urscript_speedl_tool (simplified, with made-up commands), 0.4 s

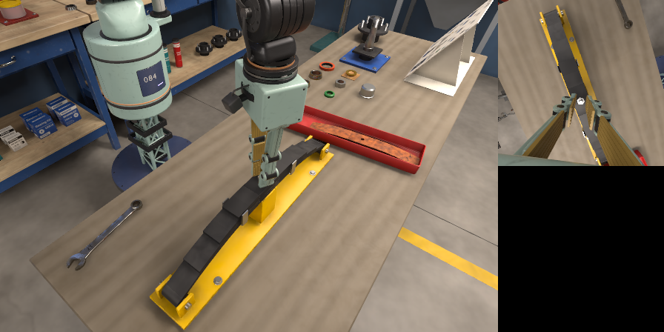R 38 492 476, 0 100 0, -41 0 91, 26. Camera 645, 1 71 71, 100 -2 0

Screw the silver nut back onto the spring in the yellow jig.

speedl(in_tool([0.001, -0.003, 0.000, 0.00, 0.01, -1.54]), a=5)
rq_move(217)
